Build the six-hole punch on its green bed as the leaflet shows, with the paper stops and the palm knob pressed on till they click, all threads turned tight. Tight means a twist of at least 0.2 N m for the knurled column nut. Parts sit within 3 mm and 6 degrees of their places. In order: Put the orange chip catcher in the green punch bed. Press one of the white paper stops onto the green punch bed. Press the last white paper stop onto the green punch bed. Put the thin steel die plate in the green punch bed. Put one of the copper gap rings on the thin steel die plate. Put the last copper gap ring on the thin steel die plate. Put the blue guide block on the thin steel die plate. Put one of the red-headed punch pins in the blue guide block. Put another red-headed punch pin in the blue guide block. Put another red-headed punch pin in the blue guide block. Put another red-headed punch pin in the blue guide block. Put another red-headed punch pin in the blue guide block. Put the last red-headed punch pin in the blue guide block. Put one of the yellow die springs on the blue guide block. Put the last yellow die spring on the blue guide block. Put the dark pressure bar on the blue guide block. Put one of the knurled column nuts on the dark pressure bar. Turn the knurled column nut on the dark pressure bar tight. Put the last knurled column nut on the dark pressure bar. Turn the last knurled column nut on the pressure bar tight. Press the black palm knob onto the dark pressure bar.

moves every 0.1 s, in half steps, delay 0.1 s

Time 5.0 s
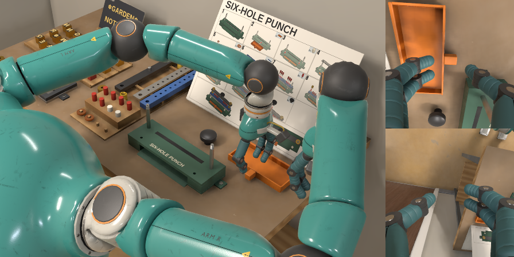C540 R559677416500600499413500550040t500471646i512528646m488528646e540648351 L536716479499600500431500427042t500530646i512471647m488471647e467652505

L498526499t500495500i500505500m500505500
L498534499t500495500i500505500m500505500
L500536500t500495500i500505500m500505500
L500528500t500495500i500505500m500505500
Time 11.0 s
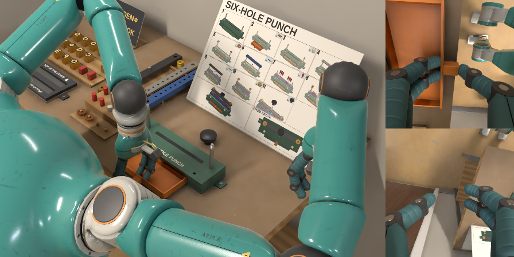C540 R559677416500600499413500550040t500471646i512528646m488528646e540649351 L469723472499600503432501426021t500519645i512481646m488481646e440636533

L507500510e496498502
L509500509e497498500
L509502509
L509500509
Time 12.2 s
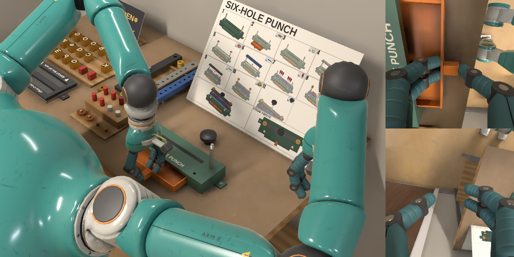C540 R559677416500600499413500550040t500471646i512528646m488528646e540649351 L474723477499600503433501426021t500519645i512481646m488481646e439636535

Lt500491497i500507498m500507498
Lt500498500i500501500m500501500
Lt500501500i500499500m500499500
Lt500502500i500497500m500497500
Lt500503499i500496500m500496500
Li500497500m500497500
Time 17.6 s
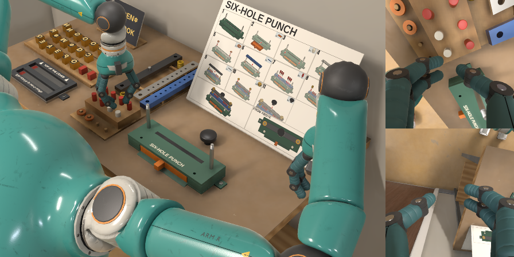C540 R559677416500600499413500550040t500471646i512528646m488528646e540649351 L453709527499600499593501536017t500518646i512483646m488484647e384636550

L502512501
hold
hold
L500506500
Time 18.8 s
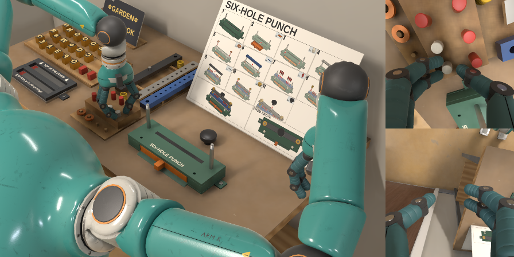C540 R559677416500600499413500550040t500471646i512528646m488528646e540649351 L453718529499600499592501538017t500518645i512483646m488483647e385638551

hold
Lt500495500i500505500m500505500
hold
Lt500495500m500505500
Lt500495500i500505500m500505500
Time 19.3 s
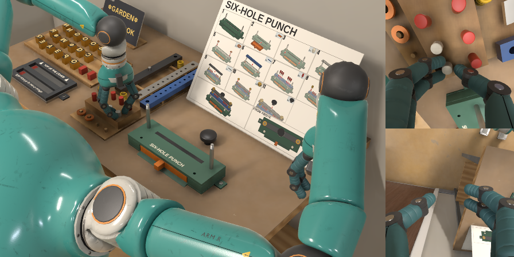C540 R559677416500600499413500550040t500471646i512528646m488528646e540649351 L453718529499600499592501539010t500514645i512487647m488487647e385638551

Lt500495500i500505500m500505500
Lt500499500i500501500m500501500
Lt500496498i500503498m500503498
Lt500492496i500506497m500506497
Lt500489495i500508496m500509496
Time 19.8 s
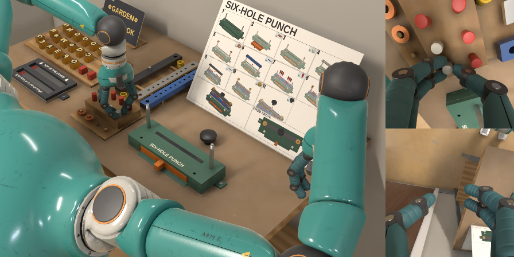C540 R559677416500600499413500550040t500471646i512528646m488528646e540649351 L453718529499600499592501539006t500512646i512488647m488489647e385638551

Lm500508497
Li500508497m500508497
hold
hold
L500488500
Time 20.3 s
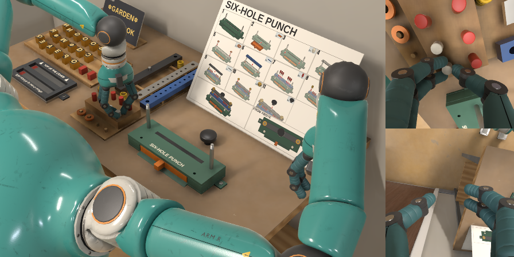C540 R559677416500600499413500550040t500471646i512528646m488528646e540649351 L453718529499600499592501539004t500510645i512489646m488490646e385638551

L501474498
L505452493500502500500
L511436488500504500500
L524432473500508500500
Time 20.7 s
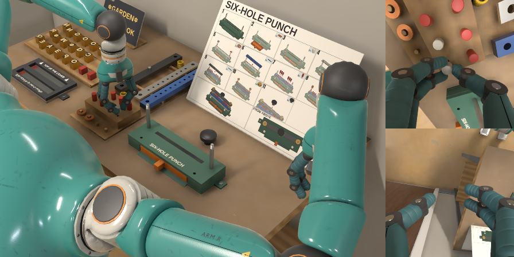C540 R559677416500600499413500550040t500471646i512528646m488528646e540649351 L453713528499600499592501538004t500510645i512489646m488490646e384637550

L538436460500514500500e543464484
L550450447502518501500
L557466437500520500500e577480488
L561480431500522500500e587490488
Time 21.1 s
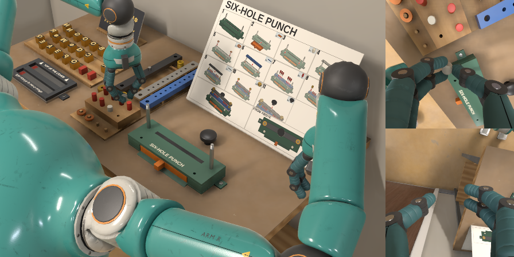C540 R559677416500600499413501550040t500471646i512528646m488528646e540649351 L461699520499600500596501529004t500510645i512489646m488490646e392630547

L566490427500522500500e594488478
L570496422500524500500e595486469
L570500422498524499500e594490464
L573504421498524499500e593492458
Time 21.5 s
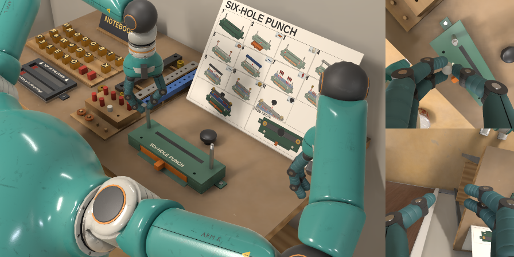C540 R559677416500600499413501550040t500471646i512528646m488528646e540649351 L475696505499600500599501513004t500510645i512489646m488490646e412627543

L571508423498524499500
L570510422500526500500
L569516424500524500500
L565532428500522497500
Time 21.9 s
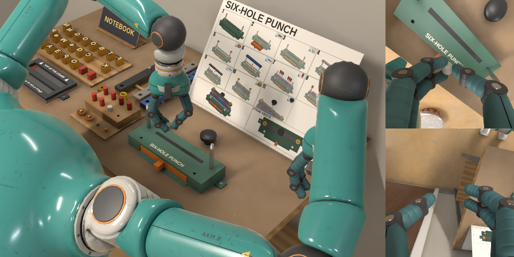C540 R559677416500600499413501550040t500471646i512528646m488528646e540649351 L492698486498600500600502492004t500510645i512489646m488490646e438628530

L557548437500520497500
L538556456498514499500
L523558475500508500500e534526480
L509546491
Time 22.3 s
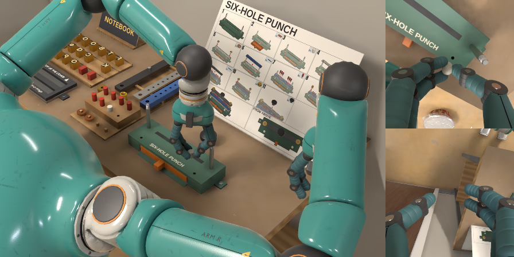C540 R560677416500600499413501550040t500471646i512528646m488528646e540649351 L502707475499600500598501480004t500510645i512489646m488490646e448633523

L501528498
L500514500
L500504500
hold
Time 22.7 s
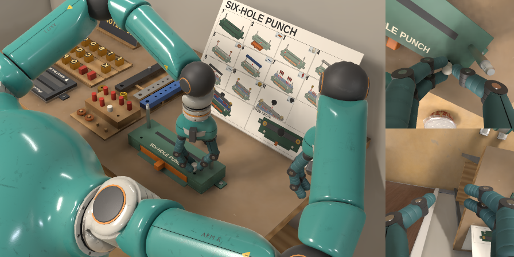C540 R559677416500600499413500550040t500471646i512528646m488528646e540649351 L503714474499600500598501479004t500510645i512489646m488490646e451636522

hold
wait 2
L500504500
L500508500
L500508500
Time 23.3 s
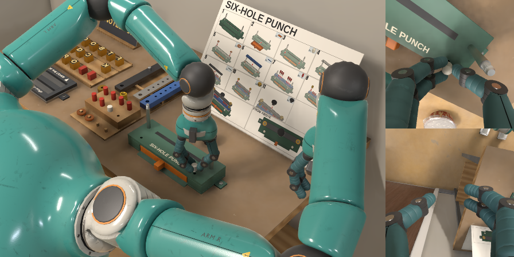C540 R559677416500600499413500550040t500471646i512528646m488528646e540649351 L504714474499600500598501479004t500510645i512489646m488490646e451636522

L500506500
L500506503
hold
L500502500
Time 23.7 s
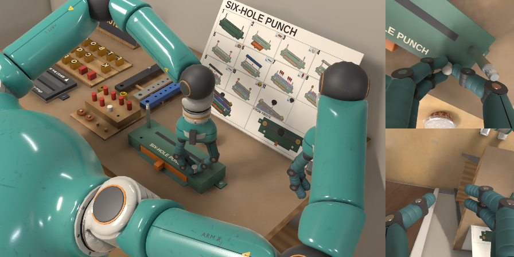C540 R559677416500600499413500550040t500471646i512528646m488528646e540649351 L504716474499600500598501479004t500510645i512489646m488490646e451637522

L498502499
L500502497
L501502498
L500504500
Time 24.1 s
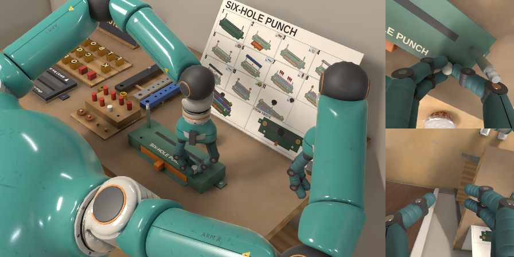C540 R559677416500600499413500550040t500471646i512528646m488528646e540649351 L504716474499600500598501479003t500510645i512489646m488490646e452637522

L499506502
hold
hold
hold
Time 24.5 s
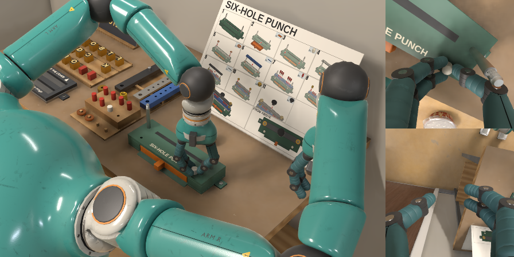C540 R559677416500600499413500550040t500471646i512528646m488528646e540649351 L504717474499600500598501479003t500510645i512489646m488491646e452637523

L500504500t500486493i500512495m500509496
L500510500t500485493m500510496
L500514500
L500516500i500512495m500510496
L499520502
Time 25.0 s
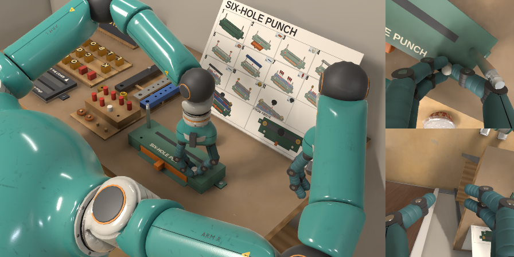C540 R559677416500600499413501550040t500471646i512528646m488528646e540649351 L504717474499600500598501479002t500510644i512490646m488491646e452638523

L499522502
L497512500
L497500500
L497496500
hold
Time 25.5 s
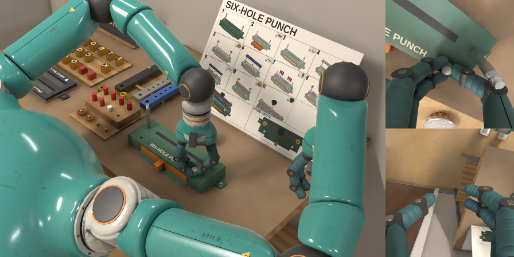C540 R560678416500600499413500550040t500471646i512528646m488528646e540649351 L504717474499600500598501479003t500510645i512490646m488491646e452638523

hold
L500500500
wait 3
Lt500491496i500507497m500507497
Lt500498500i500501500m500501500
Lt500501500i500499500m500499500
Lt500503500i500498500m500497500
Lt500504500i500497500m500496500
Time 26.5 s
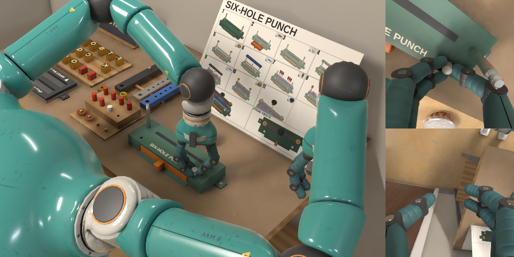C540 R559677416500600499413500550040t500471646i512528646m488528646e540649351 L504717474499600500598501479005t500511645i512488647m488490647e452638523

Lt500505500i500495500m500494500
Lt500506500i500494500m500494500
L500500500t500506500i500497500
Lt500505500m500498500
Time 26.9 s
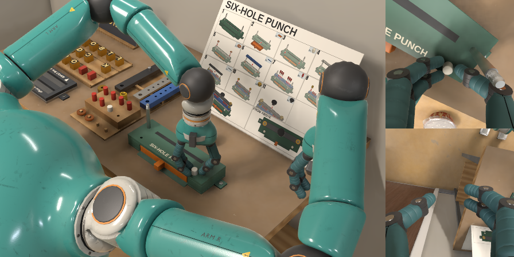C540 R559677416500600499413500550040t500471646i512528646m488528646e540649351 L503717474499600500598501479016t500517645i512483646m488484646e452638523

hold
L500496500
L500484500t500494499i500504499m500504499
L497466505t500499500i500501500m500500501
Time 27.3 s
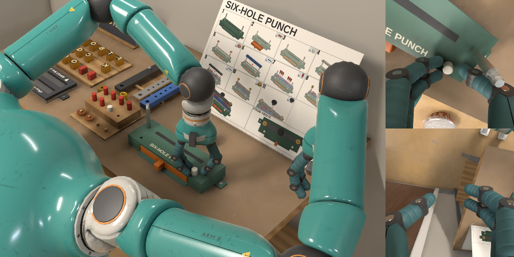C540 R559677416500600499413500550040t500471646i512528646m488528646e540649351 L503716474499600500598501479019t500520645i512483646m488483646e452637523

L487446515500496500500t500497499i500503499m500503499
L473436532500490500500t500501501i500498501m500498501
L451444551500484500500m500499500
L437460568500482500500
